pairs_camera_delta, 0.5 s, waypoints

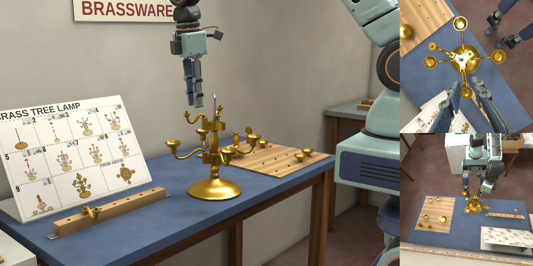R -13 -95 1200, 9 95 29, 44 22 -87, 27. Base. Camera 460, -1 -97 -23

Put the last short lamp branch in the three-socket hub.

position x=-99 y=+35 z=-68 rotation rx=+0.0 ry=-34.6 rz=-9.2 | base forward=+0 left=+0 turn_left=+0.0
